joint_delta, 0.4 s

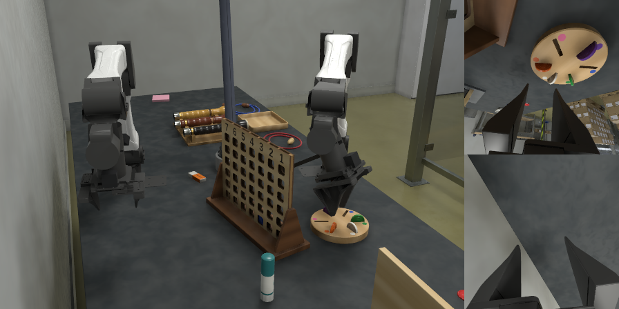R joints 1 24 75 80 91 -1, 398 -295 118, 1 -1 -100, -4 100 -1, 75. L joints 23 17 95 59 115 64, 415 187 80, 31 33 -89, -69 73 3, 43. Camera 1309 -155 610, -91 11 -39, 12 99 -1

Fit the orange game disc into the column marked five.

L501500502496506516500
